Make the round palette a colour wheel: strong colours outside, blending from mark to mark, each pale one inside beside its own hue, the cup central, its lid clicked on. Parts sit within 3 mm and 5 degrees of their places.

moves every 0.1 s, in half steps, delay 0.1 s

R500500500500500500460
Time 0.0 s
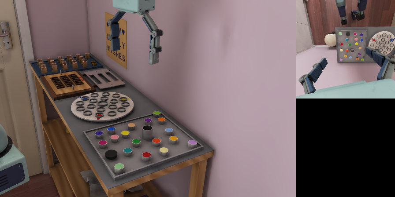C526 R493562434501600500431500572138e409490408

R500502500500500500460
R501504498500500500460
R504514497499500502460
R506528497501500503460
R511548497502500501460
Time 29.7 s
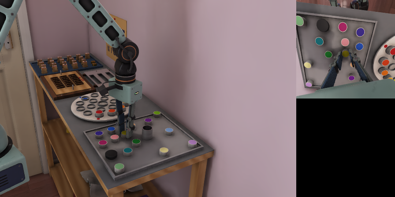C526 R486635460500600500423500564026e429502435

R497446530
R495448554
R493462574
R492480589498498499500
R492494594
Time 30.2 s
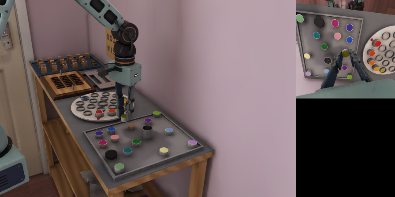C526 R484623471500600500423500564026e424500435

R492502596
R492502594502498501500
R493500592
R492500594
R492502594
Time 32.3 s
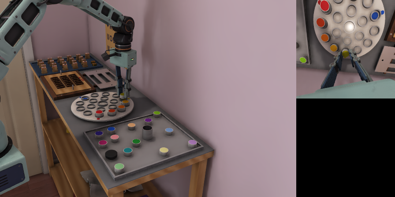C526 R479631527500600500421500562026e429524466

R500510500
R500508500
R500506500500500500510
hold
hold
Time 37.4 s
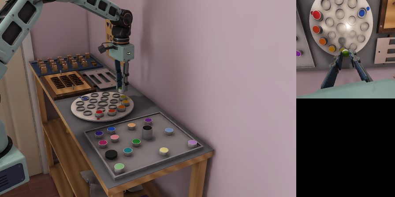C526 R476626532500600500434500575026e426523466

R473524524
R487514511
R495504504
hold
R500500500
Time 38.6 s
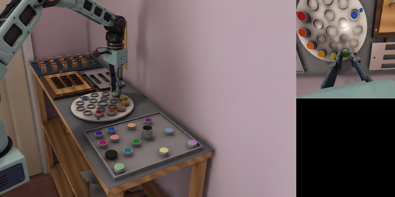C526 R471632536500600500433500575026e423527471

R498504499500500500510
R500502500
hold
hold
R500498500
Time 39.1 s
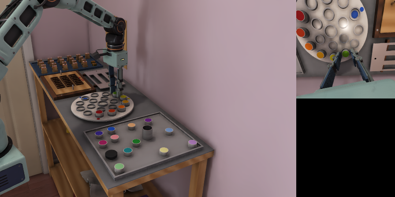C526 R471633536500600500433500575036e424527471

R500490500
R501480498
R501466494
R503458486
R509466466
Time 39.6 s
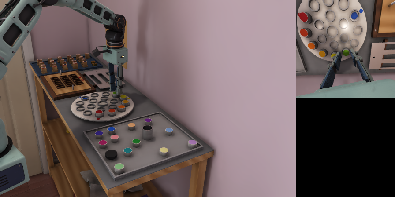C526 R471629536500600500433500575036e423525470

R517484441
R524494420
R526498407
R527500401
R527500401
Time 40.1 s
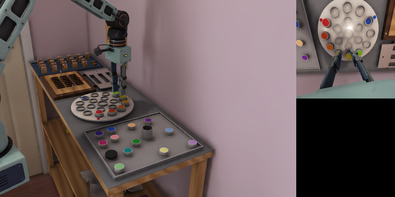C526 R476624518500600500433500575036e423515460

R526500403
R527500401
R527500401
R527500398
R527500401
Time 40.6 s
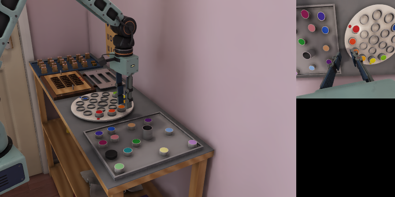C526 R483624491500600500433500575036e425505446

R527500401
R528500399
R526502403
R526510407
R523518412
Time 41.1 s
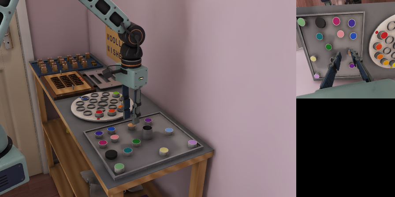C526 R491625463500600500433500574036e428500434

R518524434
R513526457500500500500
R505522478
R501512494
hold
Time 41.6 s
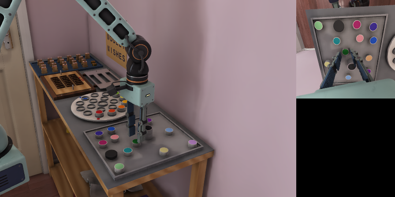C526 R495631447500600501433500574036e433501430

hold
hold
R502512501e505506512
R502522501
R500522500
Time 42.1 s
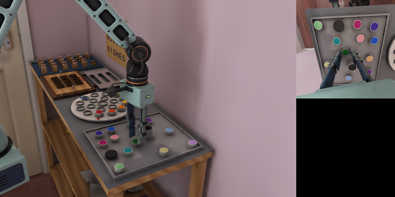C526 R495632447500600500433500574036e433502431

R500512500500500500480
R500506500500502500500
R500502500500504500500
R500500500500504500500
hold
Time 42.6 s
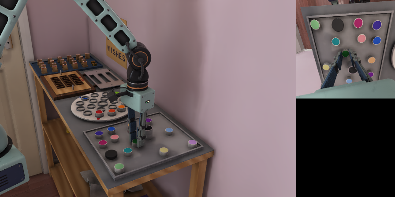C526 R495635447500600500434500575027e435503432

R500492500
R499480502
R495464513
R489454528
R479462550500502500500
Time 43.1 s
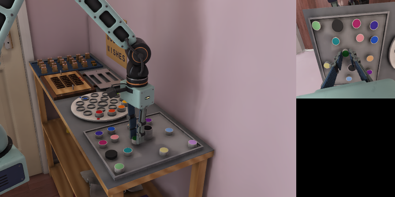C526 R495631448500600500435500576026e432501431

R473478570
R467492585499502502500
R463498592499502502500
R464500594500502500500
R465500593
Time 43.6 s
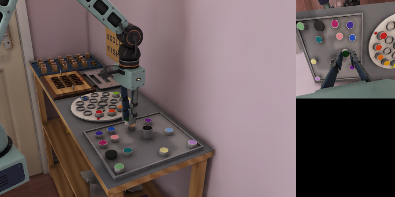C526 R487625468500600500436500577026e426501436

R465500593500502500500
R462502593502504501500
R462500593
R464500594
R464500594500502500500
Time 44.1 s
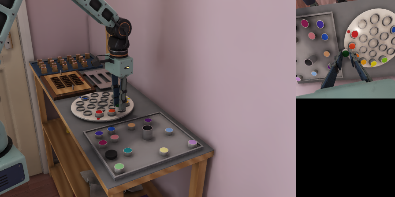C526 R477625494500600500438500579026e422505447

R465500593e481528547
R462500593501502498500
R462502593
R465508593502502501500
R466514591502504501500
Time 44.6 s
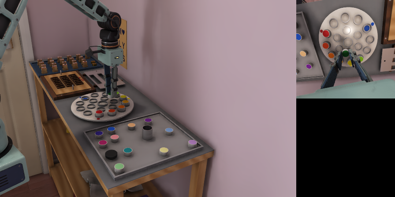C526 R467625520501600499440501580026e418513460

R470520579
R474520563
R485516540
R493508517
R499502506
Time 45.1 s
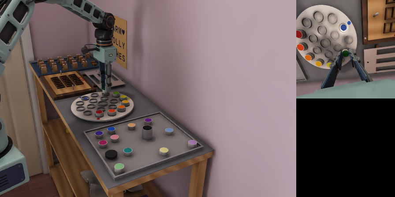C526 R459630539500600499441501581026e417524471

hold
hold
hold
R500506500
R500510500
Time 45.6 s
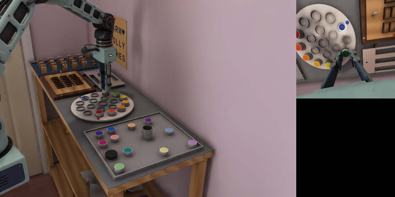C526 R459630540500600500441500581026e417525471

R500512500
R500510500
R500508500
R500506500500500500510
hold
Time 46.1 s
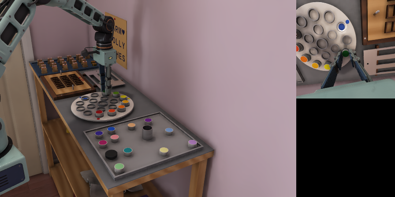C526 R459633540500600500441500581026e417526472

hold
hold
R500498500
R500490500
R501480498
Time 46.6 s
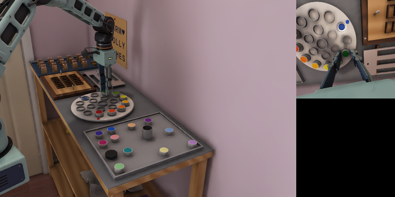C526 R459633540500600500441500581036e417526472

R503466495
R503458486
R510468462
R518484439
R525494418
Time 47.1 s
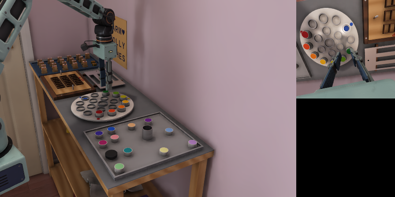C526 R461625534500600500441500581036e417520468

R528498404
R529500397
R529500395
R529500395
R529500393
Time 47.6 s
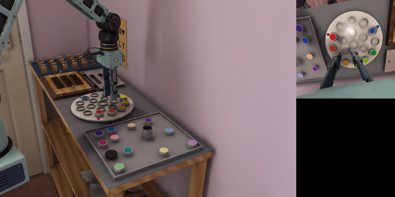C526 R469624507500600500441500581036e418508453

R530500396e502472455
R530500396
R529500397
R530500396
R529498395
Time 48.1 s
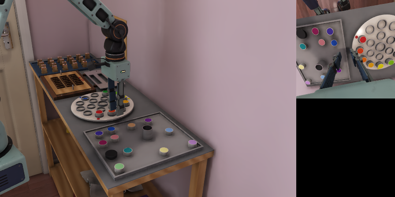C526 R477624477500600500441500581036e420500440

R529498397
R530500396500500500500
R530504396
R528510404
R526518412
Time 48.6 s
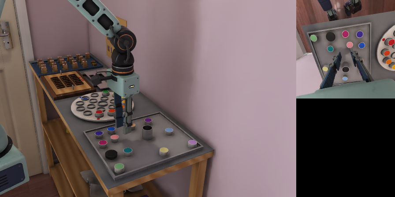C526 R485625448500600501441499581036e423496428

R520526431
R513528455
R505522478
R501510494
R500504500
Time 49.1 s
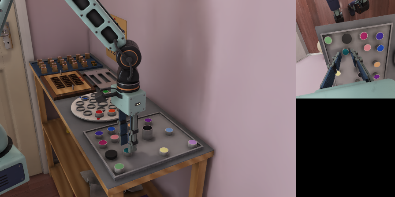C526 R489631435500600500441500581036e428498425

hold
hold
R500500500
R500502500
R500510500
R500520500
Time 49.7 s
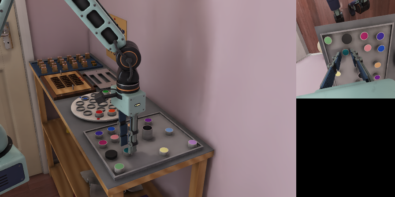C526 R489632435500600500441500581036e429498425

R500520500
R500514500500500500480
R500506500500498500500
R500500500500496500500
R500498500500496500500
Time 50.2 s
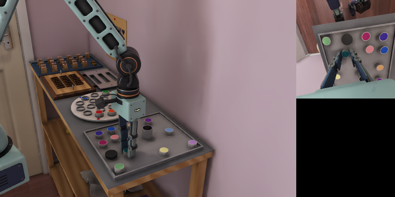C526 R489635435500600500440500580027e431499427

hold
R500492500
R498482504
R493464517
R486452533
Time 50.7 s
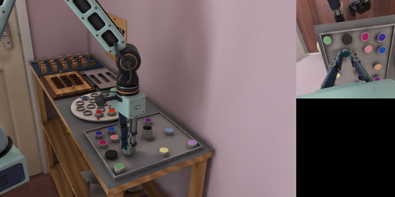C526 R489632435500600500439500579026e430498426

R476462560
R467480580
R461492595
R460498601
R458500600e481508538
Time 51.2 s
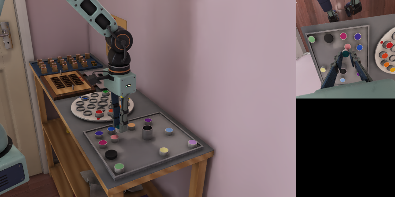C526 R480625456500600500439500579026e421496428

R458500600
R460500601
R459500603
R458500600
R457500602
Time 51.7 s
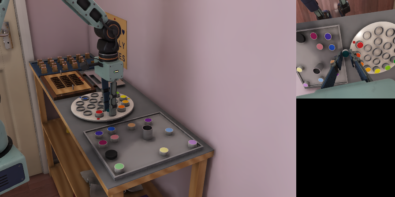C526 R469625484500600500439500579026e417499439

R460500601
R459502603
R457502602
R457502602
R458506600
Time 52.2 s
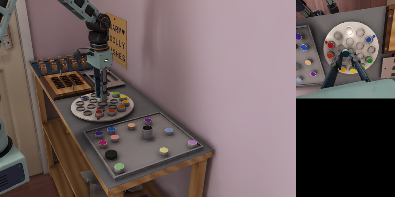C526 R457625512500600500439500579026e414506452

R462514598
R467520585
R473520570
R483514543
R491508520
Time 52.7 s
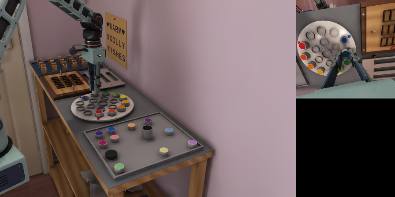C526 R448629535500600500439500579026e412517466

R497504505
hold
hold
hold
R500504500
R500510500
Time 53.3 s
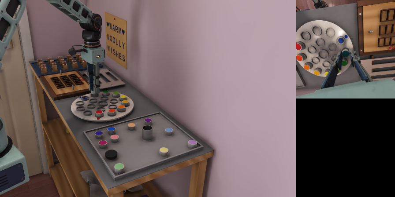C526 R447630537500600500439499579026e412519468

R500514500
R500512500
R500508500
R500504500498500499510
hold
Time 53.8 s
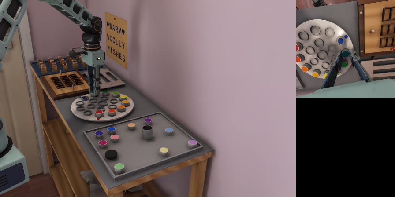C526 R447633537500600500439500579026e412520469

R500500500500500500500
hold
hold
R500494500
R500486500
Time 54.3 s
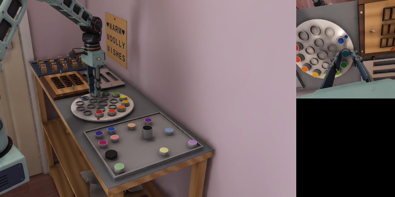C526 R447633537500600500439500579036e412520469

R501476494
R505470487
R513478468e493476480
R520492447e497472473
R523498430
